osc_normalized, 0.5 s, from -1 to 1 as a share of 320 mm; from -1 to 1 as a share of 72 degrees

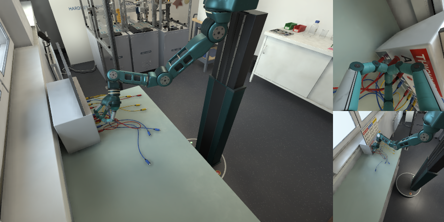R 688 -94 130, 63 -1 -78, 37 -88 31, 1, tips 0 -10 138, 5 3 134, -9 5 138. Base. Camera 753 686 792, -40 -65 -64, -86 50 2

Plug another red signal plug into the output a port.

[0.028, 0.004, 0.001, 0.000, 0.000, 0.000, 1.00, 0.000, 0.006, -0.006, -0.006, -0.003, -0.006, 0.006, -0.003, -0.006, 0.000, 0.000, 0.000]
